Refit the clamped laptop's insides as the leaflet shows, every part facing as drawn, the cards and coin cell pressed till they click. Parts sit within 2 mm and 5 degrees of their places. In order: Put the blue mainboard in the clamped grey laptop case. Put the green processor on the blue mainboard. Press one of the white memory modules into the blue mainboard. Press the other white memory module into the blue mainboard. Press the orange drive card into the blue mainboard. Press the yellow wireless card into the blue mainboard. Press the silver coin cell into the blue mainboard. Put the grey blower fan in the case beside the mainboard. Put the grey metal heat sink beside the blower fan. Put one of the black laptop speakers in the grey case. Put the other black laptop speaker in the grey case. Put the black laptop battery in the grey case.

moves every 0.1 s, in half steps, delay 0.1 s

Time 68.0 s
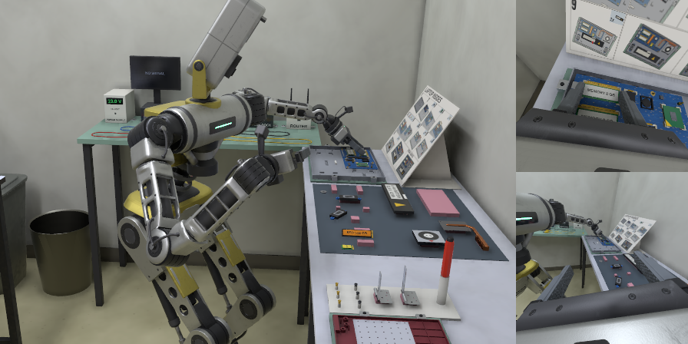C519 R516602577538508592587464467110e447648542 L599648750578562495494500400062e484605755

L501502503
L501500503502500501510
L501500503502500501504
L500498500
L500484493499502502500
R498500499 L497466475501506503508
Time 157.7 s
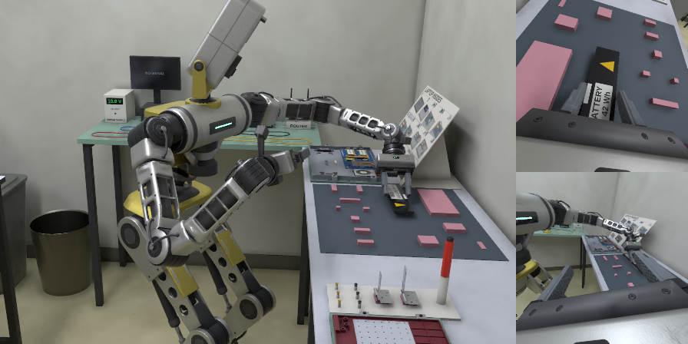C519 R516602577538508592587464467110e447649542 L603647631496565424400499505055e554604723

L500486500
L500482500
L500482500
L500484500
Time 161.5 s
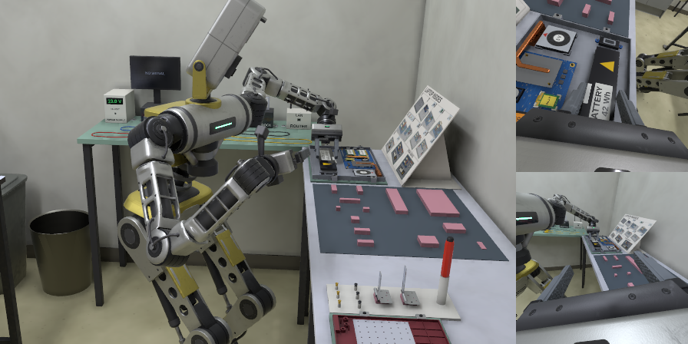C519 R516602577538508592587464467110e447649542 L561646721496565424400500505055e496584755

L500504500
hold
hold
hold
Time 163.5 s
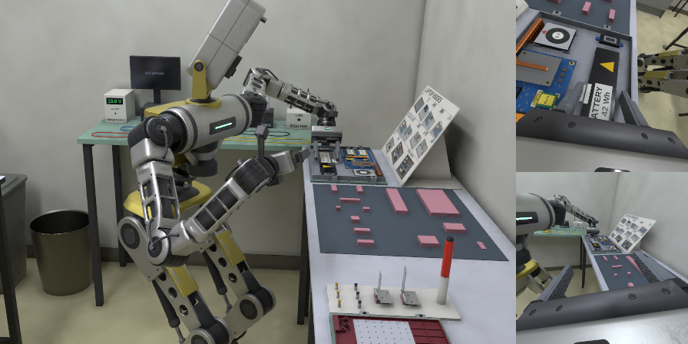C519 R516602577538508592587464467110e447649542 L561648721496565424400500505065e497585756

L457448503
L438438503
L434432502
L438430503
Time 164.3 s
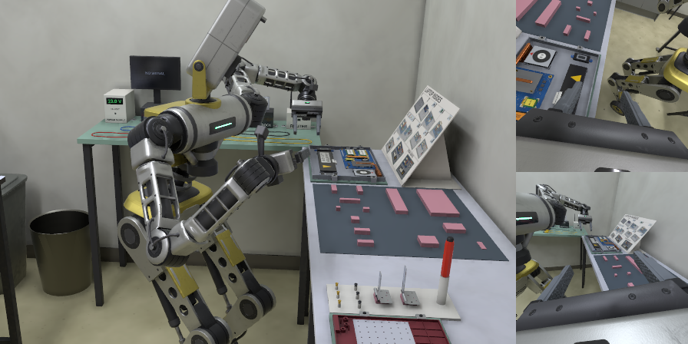C519 R516602577538508592587464467110e447649542 L541623722496565424400500505070e473577751

L485492505e498630503
L484492502500500500500e505596496
L484490499e507576493
L483492501e513568492
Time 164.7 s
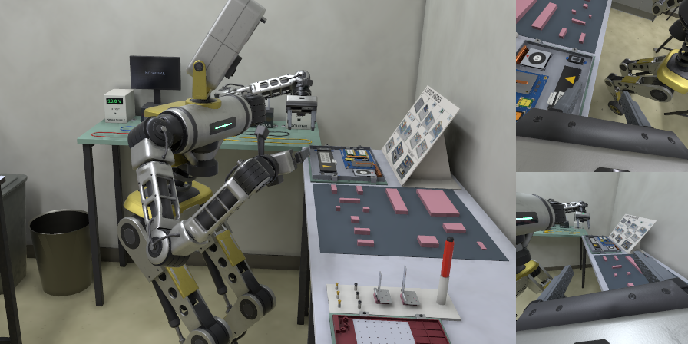C519 R516602577538508592587464467110e447649542 L536620723496565424400500505070e470604752

L487494501e514552493
L493498500
hold
hold
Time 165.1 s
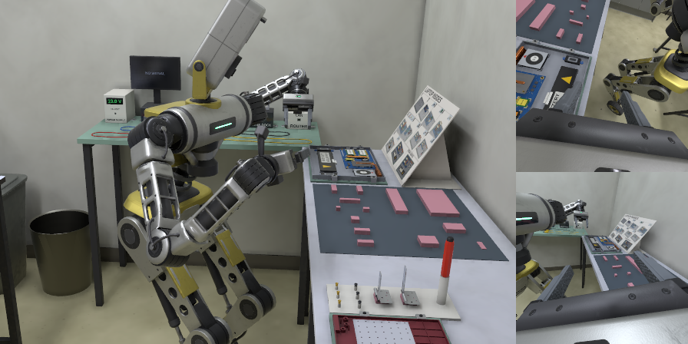C519 R516602577538508592587464467110e447649542 L534619723496565424400500505070e472615751

hold
hold
hold
hold
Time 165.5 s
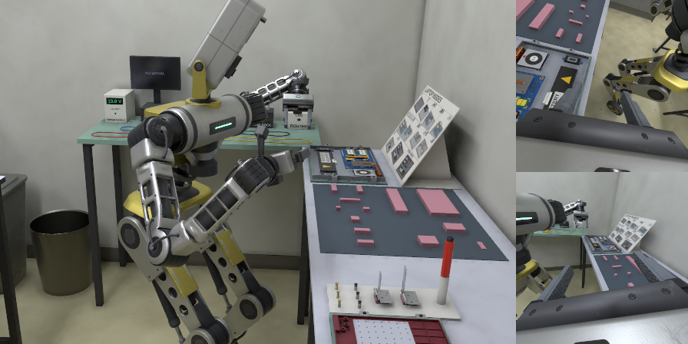C519 R516602577538508592587464467110e447649542 L534619723496565424400500505070e472615751

hold
hold
hold
hold
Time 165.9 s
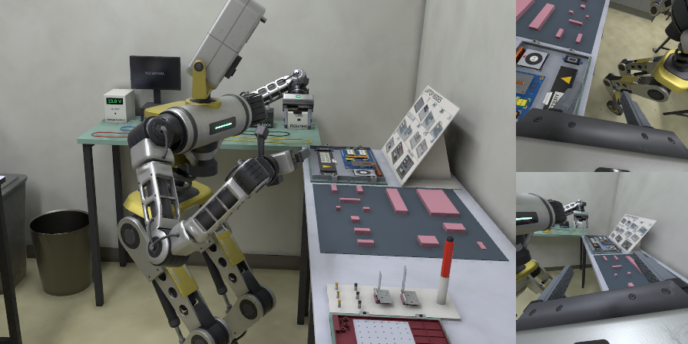C519 R516602577538508592587464467110e447649542 L534619723496565424400500505070e472615751

done
